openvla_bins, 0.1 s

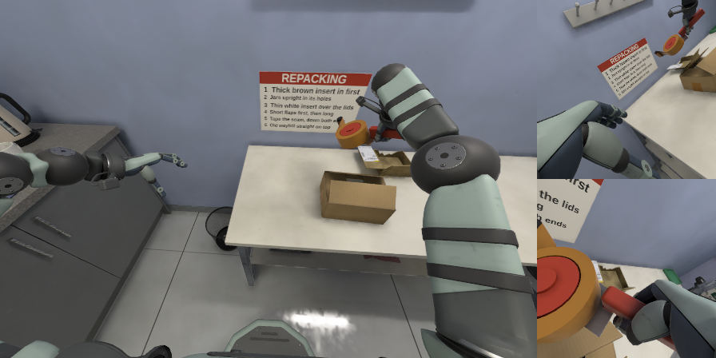R 378 -135 611, -5 60 79, 87 -37 33, 0, tips 13 34 102, 14 44 103, 4 28 91, -7 21 81. L -262 -2 491, 43 57 70, -35 82 -45, 81, tips 13 9 104, 18 -88 105, 3 -87 105, -11 -88 102. Base. Head 2 46. Camera 647, 0 -69 -72

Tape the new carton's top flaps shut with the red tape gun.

132 120 118 128 126 116 0 128 128 128 128 128 128 128 128 128 128 128 128 146 126 132 128 129 126 255 128 128 128 128 128 128 128 128 128 128 128 128 128 128 128 128 128
